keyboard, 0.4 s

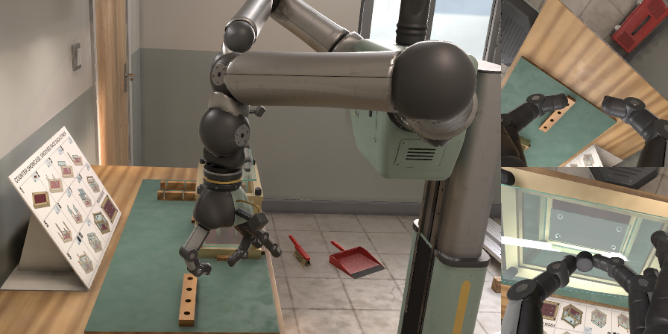R -33 418 1324, 7 100 7, 33 4 -94, 14, tips 0 -16 144, 23 78 145, 0 15 146, -23 77 145. L -28 437 775, 0 100 1, -78 0 -62, 34, tips 0 27 129, 23 -102 129, 0 -25 131, -23 -100 131. Base. Camera 656, 2 32 95, 100 -5 0

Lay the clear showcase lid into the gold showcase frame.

R> f8 x13 L> x1
